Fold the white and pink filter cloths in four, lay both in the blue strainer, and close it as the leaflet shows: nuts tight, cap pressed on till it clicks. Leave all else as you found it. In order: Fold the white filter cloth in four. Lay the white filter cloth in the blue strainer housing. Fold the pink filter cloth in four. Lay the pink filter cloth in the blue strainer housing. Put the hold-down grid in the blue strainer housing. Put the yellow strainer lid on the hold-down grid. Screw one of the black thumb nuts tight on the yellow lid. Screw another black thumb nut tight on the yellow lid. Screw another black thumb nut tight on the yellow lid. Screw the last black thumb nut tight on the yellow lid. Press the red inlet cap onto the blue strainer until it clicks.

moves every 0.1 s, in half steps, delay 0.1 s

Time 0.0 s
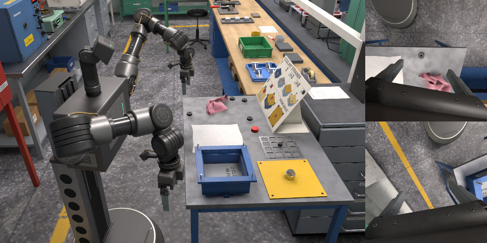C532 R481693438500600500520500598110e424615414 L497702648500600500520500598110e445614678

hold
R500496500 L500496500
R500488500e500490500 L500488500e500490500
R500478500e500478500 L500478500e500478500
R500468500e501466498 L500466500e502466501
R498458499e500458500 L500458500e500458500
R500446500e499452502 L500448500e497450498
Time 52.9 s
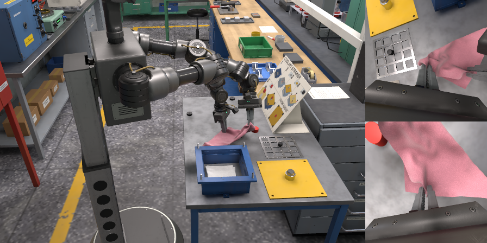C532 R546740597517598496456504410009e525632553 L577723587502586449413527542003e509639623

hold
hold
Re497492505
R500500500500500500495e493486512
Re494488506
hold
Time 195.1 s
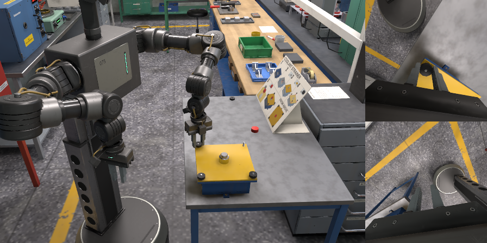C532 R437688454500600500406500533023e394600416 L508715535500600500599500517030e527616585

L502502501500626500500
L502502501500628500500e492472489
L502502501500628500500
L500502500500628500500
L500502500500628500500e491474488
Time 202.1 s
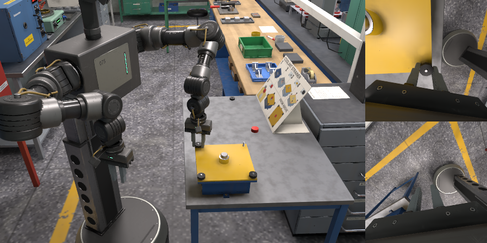C532 R437688454500600500406500533023e394600416 L508716535500600500412500548030e524606579

L500500500501626503500e503502504
L499500502501628503500
L499500502502630501500
L499500502502620501500
L499500502502578501500
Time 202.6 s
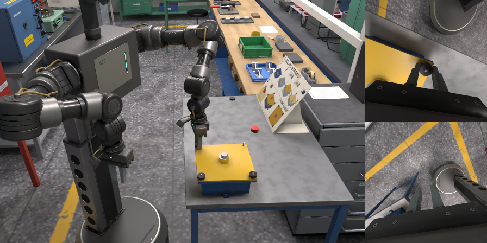C532 R437688454500600500406500533023e394600416 L508716535500600500505500600030e522604578

L499500502502532501500
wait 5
L498500503
hold
hold
L500500500500500500500
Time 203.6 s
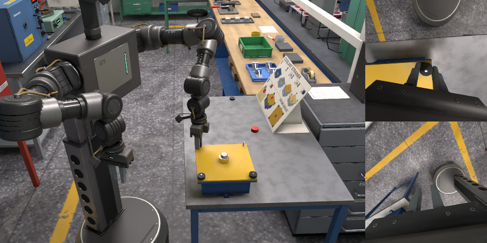C532 R437688453500600500406500533023e394600416 L508716535500600500528500596030e522603577

hold
hold
hold
L499500502500450500510
L498500503500400500509
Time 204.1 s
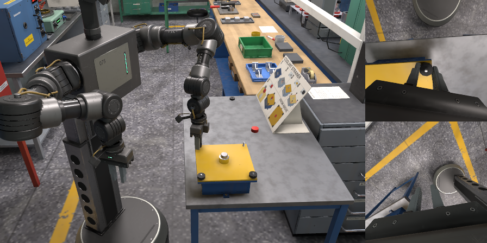C532 R437688454500600500406500533023e394600416 L508716535500600500518500598030e522604578

L498500503500372500500
L501500503501372498500
L500500500501372498500e509522509
L500500500500370500500
L500500500500372500500
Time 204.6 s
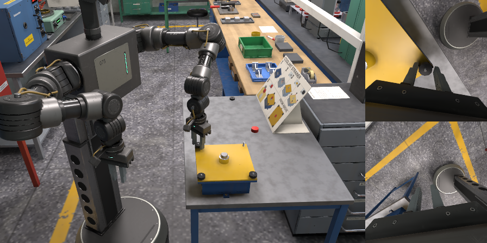C532 R437688454500600500406500533023e394600416 L508716535500600500419500559039e525610582

L500500500500372500500
L500500500501372498500e507522508
L499500502501372498500
L500500500501374498500
L500502500498372499500
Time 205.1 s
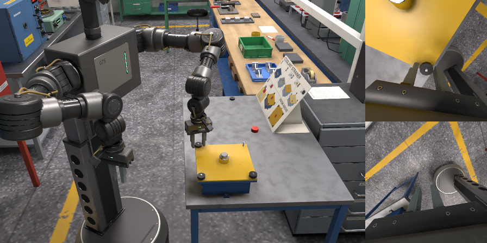C532 R437688454500600500406500533023e394600416 L508716535500600501412500453039e527617584

Re498500499 L500500500498372499500e504522509
L499500502500372500500
L500498500501372498500
L497500501501372498500e501506498
L498500499500372500500e500500500
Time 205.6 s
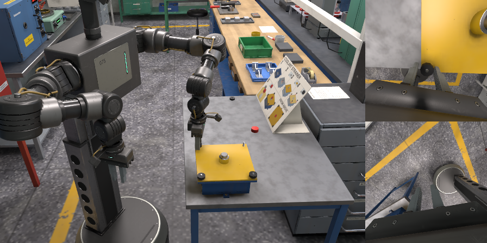C532 R437688454500600500406500533023e394600416 L508716535500600500504500400039e528622586

Re498500499 L500500500500370500500e500498500
L500500500500370500500e501496498
L499500502500372500500
L500500500500372500500e500498500
L500502500500372500496e501496498
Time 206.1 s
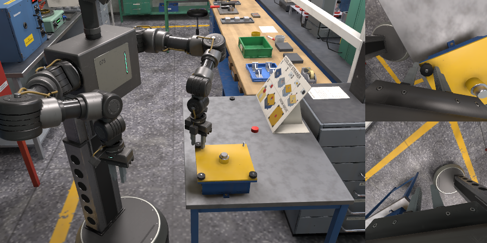C532 R437688454500600500406500533023e394600416 L508716535500600500592500461039e528622587

L500498500501372498500
Re498502499 L497500501500388500463e499494497
L500500500500472500500
L499500502500564500490e496470491
L499500502502616501500
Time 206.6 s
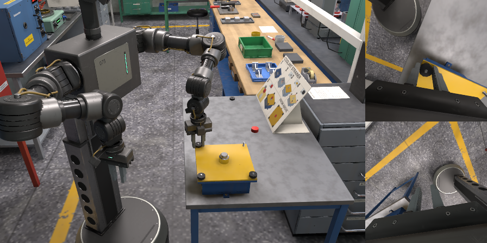C532 R437688454500600500406500533023e394600416 L508716535500600500600500507030e528619585

L499500502502628501500
L497500501501630503500e494476490
L497500501501630503500
L496500503500630500500
L496500503500630500500e491470488
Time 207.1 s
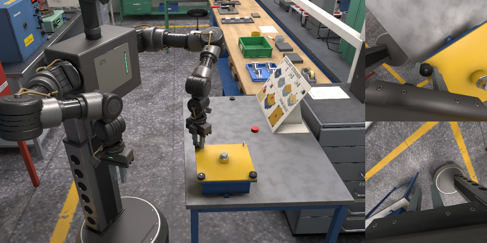C532 R437688454500600500406500533023e394600416 L509716535500600500550500414030e526613583

L496500503502630501500
L496500503502632501500
L496500503502632501500
L495500504502630501500
L497500505502630501500e497492496
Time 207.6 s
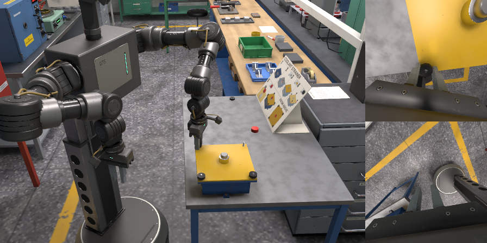C532 R437688454500600500406500533023e394600416 L509716535500600500444500417030e524607579

L497500505502630501500
L497500505502630501500e500500500
L497500505502632501500e500500500
L499500506502630501500e503502504
L499500506502632501500
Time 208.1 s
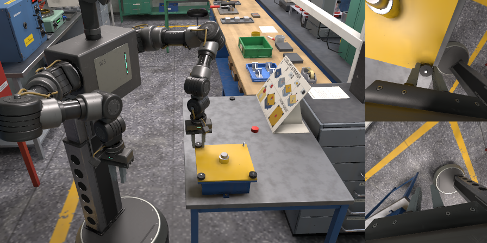C532 R437688453500600500406500533023e394600416 L508716535500600500401500515030e524606579

L499500506502630501500e500500500
L499500506502630501500
L499500506502630501500e504508505
L500500504502630501500
L500500504502630501500
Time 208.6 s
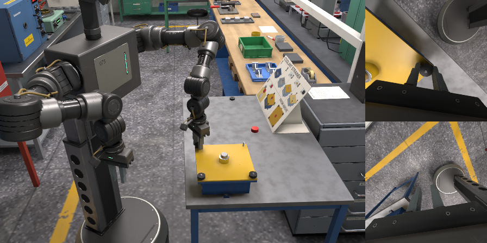C532 R437688453500600500406500533023e394600416 L508716535500600500471500596030e524606580

L500500504502622501500
L500500504500580500500
L501500503501536498500
hold
hold
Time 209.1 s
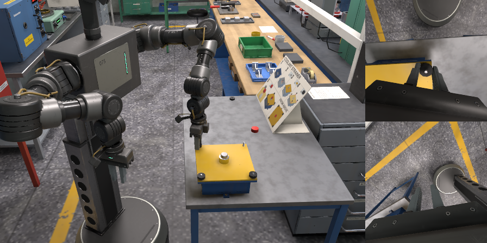C532 R437688454500600500406500533023e394600416 L508716535500600500529500596030e522604578

hold
L503500504500450500510
L503498502502400501509
L503498502501374498500
L502500501501372498500
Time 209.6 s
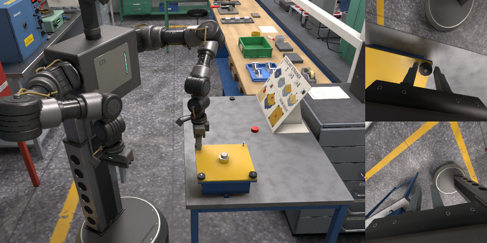C532 R437688454500600500406500533023e394600416 L509716535500600500474500597039e524607580

L500500500501372498500e509520512
L498500499500372500500
L498500499500372500500
L500500500500372500500
L502500501501372498500
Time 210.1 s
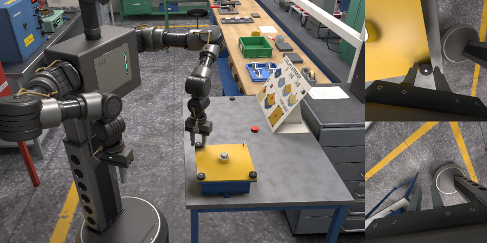C532 R437688454500600500406500533023e394600416 L508716535499600500402499518039e527614583

L500500500501372498500e507520508
L498500499501372498500
L500500500501372498500
L499502502500372500500
L499500502498372499500
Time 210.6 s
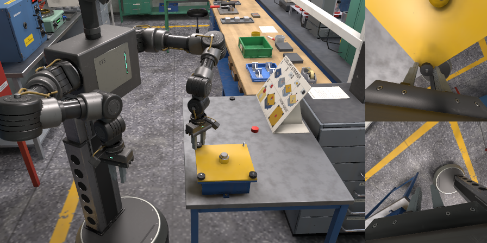C532 R437688454500600500406500533023e394600416 L508716535500600501441500419039e528620586

L500500500499372497500e503518504
L500500500501372498500e500498496
L500500500500372500500e500496500
L498498499500372500500e501494498
L497500501500372500500e501498498
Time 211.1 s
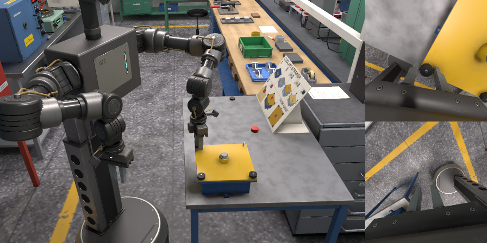C532 R437688454500600500406500533023e394600416 L508716535500600500547500412039e528622587

L500500500500372500500
L500500500500372500500e500498500
Re500502500 L502500501500372500496e499496497
Re500504500 L500498500500372500500e499494497
L498500499500388500461e501496498
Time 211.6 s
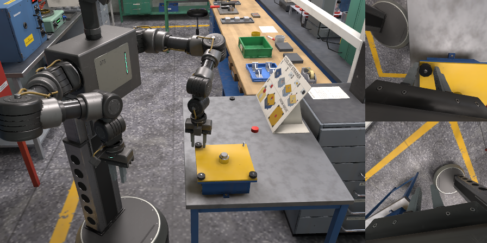C532 R437688454500600500406500533023e394600416 L509716535500600500600500504035e528621586

L499502502500468500500
L502500501500558500490
L502500501500610500500e494476490
L502500501500620500500
L500500500500620500500
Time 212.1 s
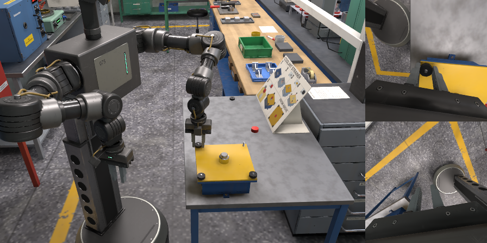C532 R437688454500600500406500533023e394601416 L508716535500600500594500467030e527617585

L500500500500620500500e492474486
L500500500500622500500
L499500502500622500500
L499500502500620500500
L499500502502622501500e490474485
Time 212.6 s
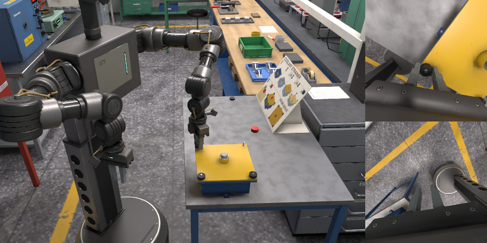C532 R437688453500600500406500533023e394601416 L509716535500600500518500402030e526612582

L498500503502622501500
L498500503500622500500
L498500503502620501500
L498500503502620501500e495492493
L500500504502622501500e500500500
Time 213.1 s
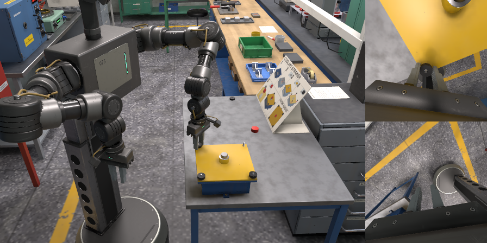C532 R437688453500600500406500533023e394601416 L509716535500600500423500437030e524607579

L500500504500620500500e503504504
L499500506500620500500
L502500505502620501500e500500500
L502500505502620501500
L502500505500622500500e503504504
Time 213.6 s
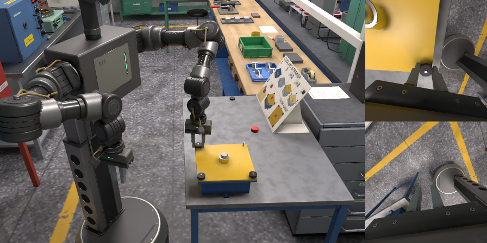C532 R437688453500600500406500533023e394601416 L508716535500600500407500536030e524606579

L502500505500622500500
L503500506502622501500e503502504
L501500503502624501500e502504501
L499500502502616501500
L496500503500576500500
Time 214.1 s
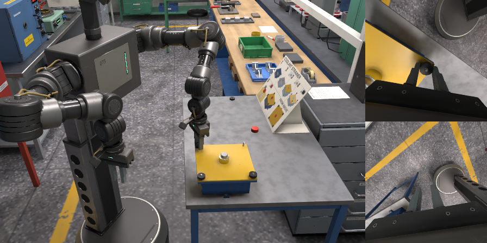C532 R437688454500600500406500533023e394601416 L509716535500600500483500598030e524606579

L496500503500534500500
hold
hold
L498500503502502501513
hold
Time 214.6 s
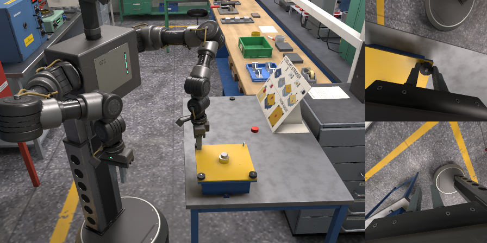C532 R437688454500600500406500533023e394601416 L509716535500600500497500600031e523606579

hold
L499500502500500500500
L500494500
L500472500
L501446498
